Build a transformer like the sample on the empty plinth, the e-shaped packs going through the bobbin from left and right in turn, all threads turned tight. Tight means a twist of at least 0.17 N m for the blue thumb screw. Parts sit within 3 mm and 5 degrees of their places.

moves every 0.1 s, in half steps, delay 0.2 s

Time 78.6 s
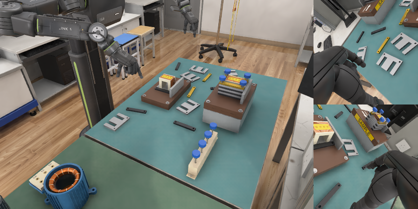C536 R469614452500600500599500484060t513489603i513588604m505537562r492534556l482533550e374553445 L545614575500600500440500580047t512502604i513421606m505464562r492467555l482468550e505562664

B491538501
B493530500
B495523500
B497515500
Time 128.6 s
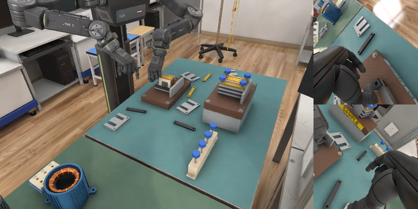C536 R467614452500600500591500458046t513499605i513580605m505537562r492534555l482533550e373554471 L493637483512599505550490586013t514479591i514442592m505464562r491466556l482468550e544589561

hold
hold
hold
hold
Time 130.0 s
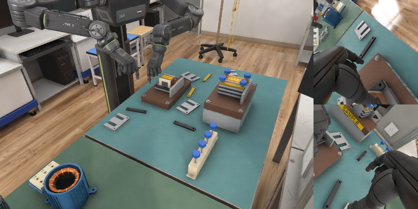C536 R467614452500600500591500458046t513499605i513580605m505537562r492534555l482533550e373554471 L493634483512599505552489585059t513510603i512412604m505464562r491466556l482468550e544587561

L528488514499496501500i500504501
L555478527499492501500i500506500
L575472539499490501500t500495501i500506501
L583472542499488501500t500488501i500513502m500500498r500500498l500499499
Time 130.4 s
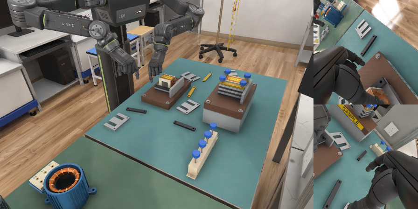C536 R467615452500600500591500458046t513499605i513580605m505537562r492534555l482533550e373554471 L495633484511599505551490585048t513501604i513416605m505464562r491466556l482468550e546587562

L582478540500488503500t500501500i500501500m500499500r500499500l500499500e546480558
L586486542500488503500i500497499r500500501l500500501
L589492542500488503500m500500501r500500501
L583498542499488501500
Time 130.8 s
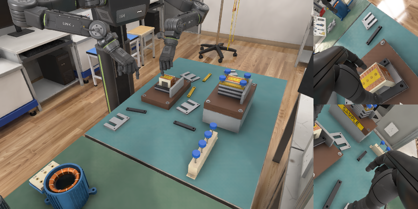C536 R467614452500600500591500458046t513499605i513580605m505537562r492534555l482533550e373554471 L508629490510599505546491588040t513496605i513424606m505463562r491466555l482467549e553585571

L576502537497488503500
L578510539499488501500
L590516543500486503500
L613524554499484504500
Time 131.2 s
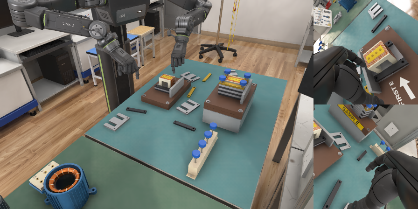C536 R467614452500600500591500458046t513499605i513580605m505537562r492534555l482533550e373554471 L521629496508600505540493591047t513501605i512420605m505463562r491466556l482467550e559583581

L634530565497482503500
L647536572496480504500
L654538573496478504500e515488592
L655538575497478503500
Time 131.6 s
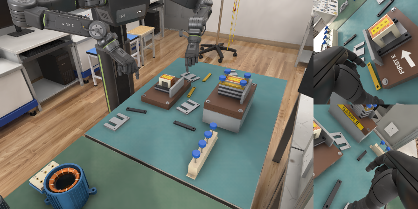C536 R467615452500600500591500458046t513499604i513580605m505537562r492534555l482533550e373554471 L538633504506600504532494595047t513501605i513420605m505463562r491466556l482467550e563583593

L655538575497476503500
L655538575497476503500
L655538575497476503500
L654536573496478501500
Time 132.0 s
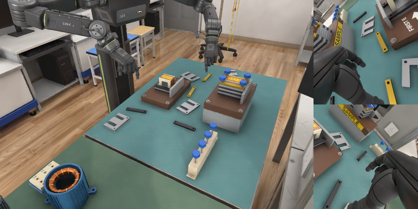C536 R467614452500600500591500458046t513499605i513580605m505537562r492534555l482533550e373554471 L563639515503600503521496598047t513501605i513420605m505463562r491466556l482467550e565581608

L645536570496478501500
L624536560496482501500
L599534549497486500500
L565532532497490500500
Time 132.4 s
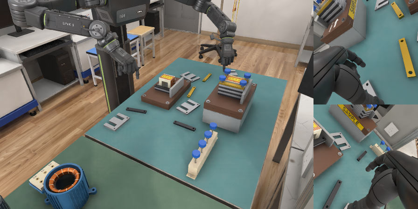C536 R467614452500600500591500458046t513499605i513580605m505537562r492534555l482533550e373554471 L587645526500600501509499600047t513501605i513420605m505463562r491466556l482467550e564582614

L537530520
hold
L504512504
hold
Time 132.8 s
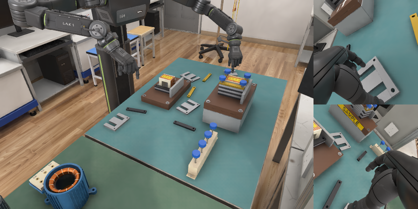C536 R467614452500600500591500458046t513499605i513580605m505537562r492534555l482533550e373554471 L598650531500600500503500600047t513501605i513420605m505463562r491466556l482467550e563584614

L499500501
hold
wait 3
L497498500
hold
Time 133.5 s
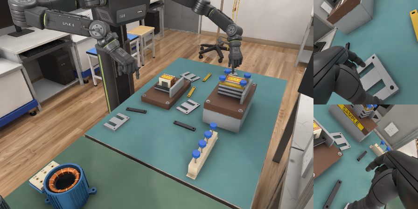C536 R467614452500600500591500458046t513499604i513580605m505537562r492534555l482533550e373554471 L598651531500600500503500600047t513501605i513420605m505463562r491466556l482467550e563585613

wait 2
L499504501
L499512501e501500490
L499522501
L499526501
L499526501
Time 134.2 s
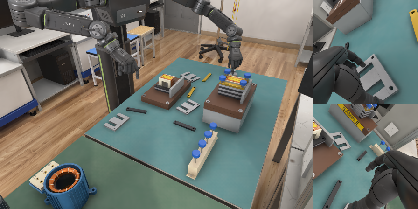C536 R467614452500600500591500458046t513499605i513580605m505537562r492534555l482533550e373554471 L598653531500600500503500600047t513501605i513420605m505463562r491466556l482467550e563585613

L496524501
L499514501501500499500
hold
L499502501
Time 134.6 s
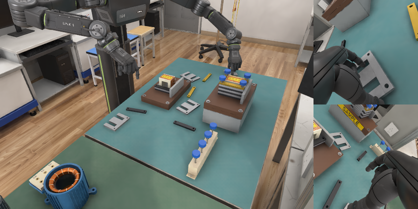C536 R467614452500600500591500458046t513499605i513580605m505537562r492534555l482533550e373554471 L598657531500600500503500600047t513501605i513420605m505463562r491466556l482467550e562586612

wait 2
Lt500496500i500506500
hold
Lt500495500
Lt500501500i500507500
Lt500501500
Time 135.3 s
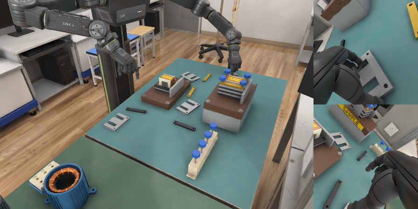C536 R467614452500600500591500458046t513499605i513580605m505537562r492534555l482533550e373554471 L598657531500600500503500600044t513500604i512422605m505463562r491466556l482467550e562587611

Li501507500
Lt500494501i501508501
Lt501479500i502521499m500500498r500500498l501500498
Lt501466496i503534494m500500497
Lt502462494i504538491r500500497
Lm500500497l501500498
Lr500500498
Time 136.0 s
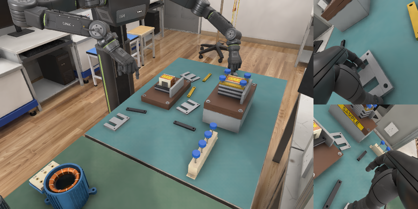C536 R467614452500600500591500458046t513499605i513580605m505537562r492534555l482533550e373554471 L598657530500600500503500600040t513498605i512427605m505463561r492466554l482467549e562587611

L500498503t502463493m500500497r500500498l500500498
L499492501r500500498l500500498
L499484501
L499472501t502464493m500500498r500500498l500500498
L496466504500502500500
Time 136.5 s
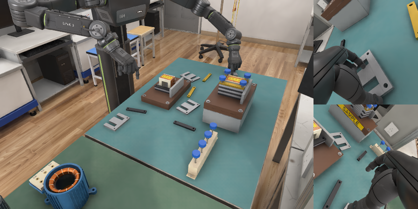C536 R467614452500600500591500458046t513499605i513580605m505537562r492534555l482533550e373554471 L598657531500600500503500600039t513497605i513427605m505463556r492466551l482467546e562587611

L494468506500506500500
L487474510500516500500t503463493i503538490m500499498r500499498l500499499
L480482514499526501500
L470486521499538501500
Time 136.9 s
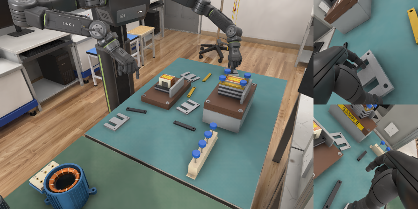C536 R467614452500600500591500458046t513499605i513580605m505537562r492534555l482533550e373554471 L597653531500600501505499600039t512497605i513427605m505463555r492466549l482467544e563585613

L459490527499552501500
L452492534500562500500
L449492536500568500500
L447492538500570500500
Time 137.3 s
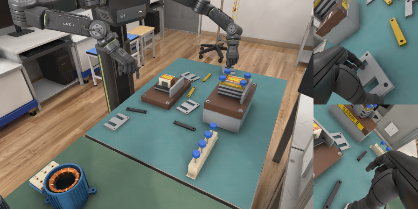C536 R467614452500600500591500458046t513499605i513580605m505537562r492534555l482533550e373554471 L593651534500600500526500597039t514497605i510427605m505462553r492466548l482466544e563584615

L446494539499572501500
L445496538500572503500t500463493r500499499l500499499e501496496
L445498538501572501500
L449500536501570501500
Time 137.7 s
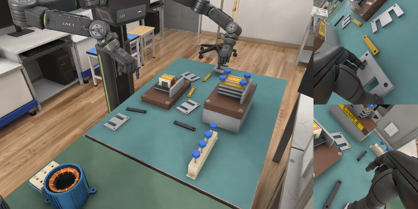C536 R467614452500600500591500458046t513499605i513580605m505537562r492534555l482533550e373554471 L585650540501600500560500580039t514497605i510427605m505462553r492466548l482466544e563585616

L452504534501564501500
L460506528499552501500e504498487
L469510522500540500500e504494490
L479514515500526500500e506494486
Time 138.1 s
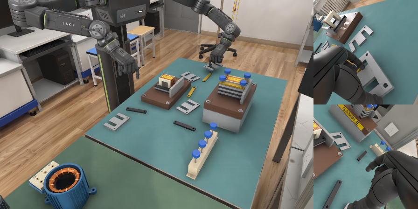C536 R467614452500600500591500458046t513499605i513580605m505537562r492534555l482533550e373554471 L577651545501600500585499553039t513497605i510427605m505462553r492465547l482465543e563584616

L487520510e503498486
L494524506t499463493r499499500e502500484
L497522503e503502483
L499516501e501500487
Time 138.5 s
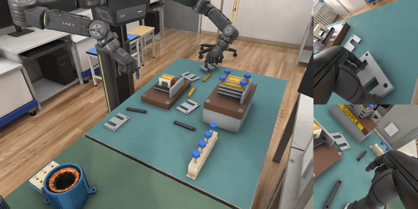C536 R467614452500600500591500458046t513499605i513580605m505537562r492534555l482533550e373554471 L574654548501600500592500540039t513497605i510427605m505462553r492465547l482465543e563583615

hold
L499502501
hold
Lt503463494
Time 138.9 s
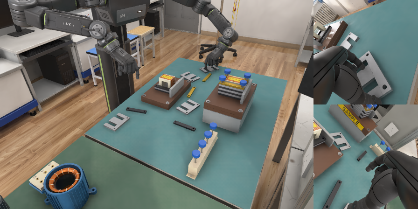C536 R467614452500600500591500458046t513499605i513580605m505537562r492534555l482533550e373554471 L574657548500600500592500540040t510497605i510427605m505462553r491464547l482465543e563583613

hold
L499498501t503472497i505529495
Lt501490500i502510500
Lt500501500i499500500
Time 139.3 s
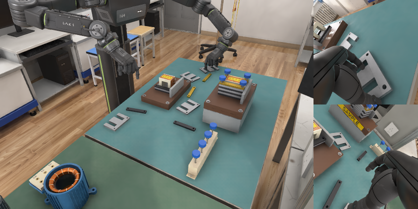C536 R467614452500600500591500458046t513499605i513580605m505537562r492534555l482533550e373554471 L574657548501600500592500540040t510497605i510427605m505462553r491464547l482465543e563583613

Lt499501500i498499500
Lt500501500i499498500
Lt500501500i500498500
Lt500503500i500497500
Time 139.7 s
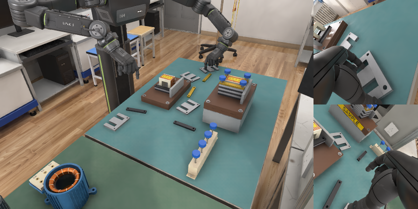C536 R467614452500600500591500458046t513499605i513580605m505537562r492534555l482533550e373554471 L574657548500600500592500540044t510500604i510425605m505462553r491464547l482465543e563583613

hold
Lt501501500i501497500m500501503r500500501l500501502
L499490501t502498500m500500505r500500503l501501504
L499480501i502498500m500500505r500501503l501502503
L499464501i501499500m500500505r500502505l501501505
L499454501t501500500i501500500m500501504r500501503
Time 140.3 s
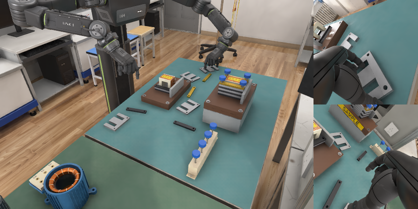C536 R467614452500600500591500458046t513499605i513580605m505537562r492534555l482533550e373554471 L574656548500600500592500540047t511501604i511421605m505463557r491464549l482466545e563583613

L499452501m500501503r500499503
L499456501m500500502r500500502e508476509
L499470501l500500501e508482500
hold
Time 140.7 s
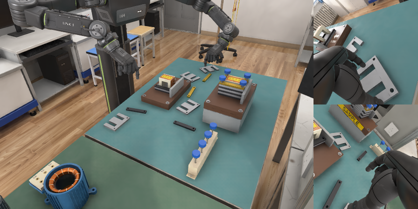C536 R467614452500600500591500458046t513499605i513580605m505537562r492534555l482533550e373554471 L574650548501600500592499540046t512501604i512421605m505464561r491465554l482467549e564581616

Lr500501501
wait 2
L497494503500494500500
L497486503500486500500
L499474504500470500500
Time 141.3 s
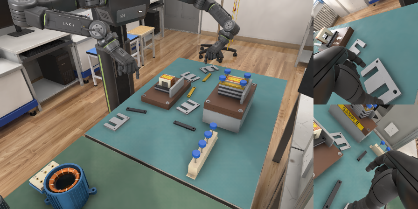C536 R467614452500600500591500458046t513499605i513580605m505537562r492534555l482533550e373554471 L574647548500600500592500540046t512501604i513421605m505463562r491466555l482467550e565578616

L497464506500454500500
L499450507499434501500
L497440508499418501500
L496432510499408501500
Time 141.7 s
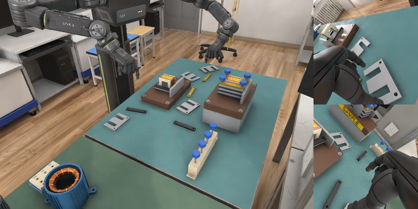C536 R467614452500600500591500458046t513499605i513580605m505537562r492534555l482533550e373554471 L574644548501600500586499551046t512501604i513421605m505463562r491466555l482467550e565576620

L494428508499404501500
L494426508499404501500
L496426507499404501500
L494426508497404500500
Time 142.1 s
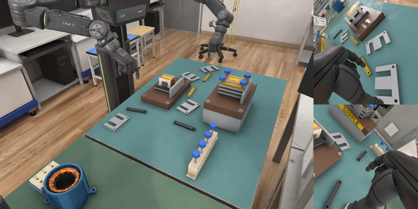C536 R467614452500600500591500458046t513499605i513580605m505537562r492534555l482533550e373554471 L573634549501600501553499585046t512501604i513421605m505463562r491466555l482467550e563570634

L493428507496404501500
L494434506496412501500
L496442504496424501500
L497456503499444501500
